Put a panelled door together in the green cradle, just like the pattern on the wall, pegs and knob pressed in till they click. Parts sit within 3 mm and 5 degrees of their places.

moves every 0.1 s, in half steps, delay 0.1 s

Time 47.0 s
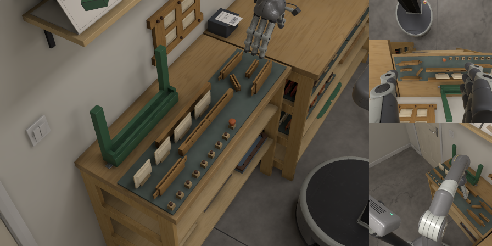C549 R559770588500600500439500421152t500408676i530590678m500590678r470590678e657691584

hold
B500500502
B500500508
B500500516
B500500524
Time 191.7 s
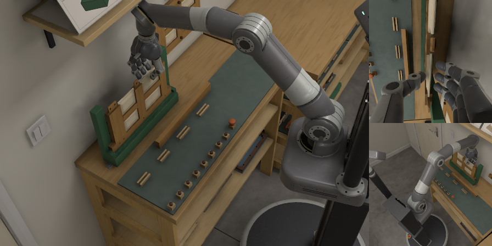C549 R447811592492600505417490555020t500477676i530521678m500520678r470520678e538729540

R504464496500506500500t500496500i500504500m500504500r500505500
R511460493500514500500m500505500
R517466489498522500500t500496500i500504500
R521478488496528500500
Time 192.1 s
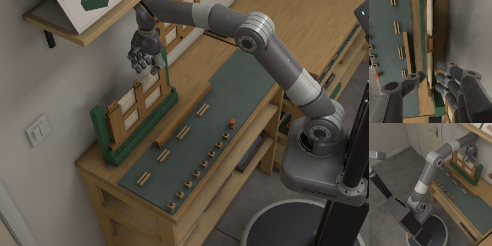C549 R449803591492600505424490564027t500474676i530524678m500525678r470525678e540726537

R525490486496534500500
R527496484496536500500
R527498484496538498500
R527500484496538498500
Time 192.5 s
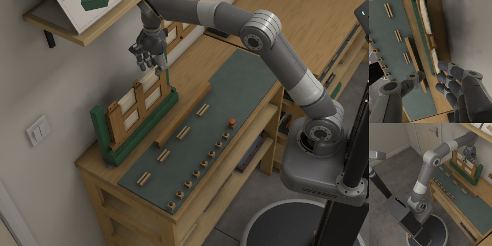C549 R455801587494600504444493582029t500473676i530525678m500525678r470525678e544722534

R527504486496536500500
R529504486496536500500
R529506488496538498500
R527508488496538498500
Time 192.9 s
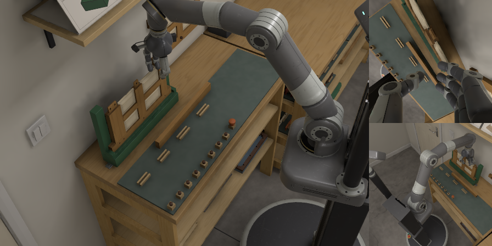C549 R461802584495600503470496595029t500473676i530525678m500525678r470525678e548719530

R527510488498536498500
R529512490498536500500
R529512490496536500500
R527514492496536498500
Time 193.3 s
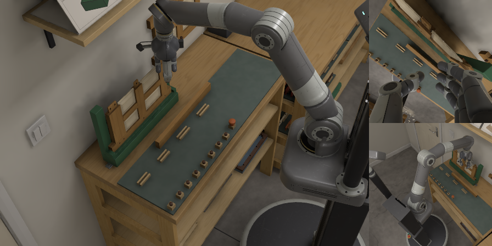C549 R468805582496600502497498600029t500473676i530525678m500525678r470525678e551716528

R525516494498536498500
R525518494498538498500
R527518494498538498500
R524520496498536498500
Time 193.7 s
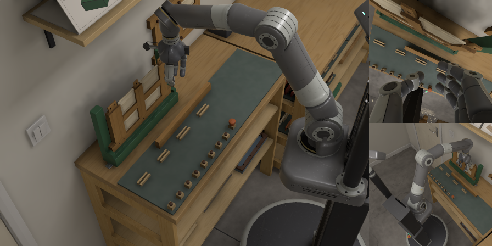C549 R473809581498600501526499597029t500473676i530525678m500525678r470525678e553715525

R522522496498536498500
R522522496498538498500
R522524498498538498500
R520524500498536498500
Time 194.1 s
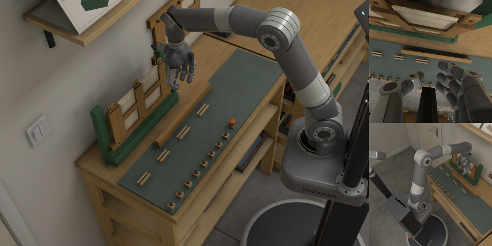C549 R478814580500600500553500585029t500473676i530525678m500525678r470525678e554714524

R518526499498536498500
R518528499500536498500
R516526501500536498500
R514526501500538498500
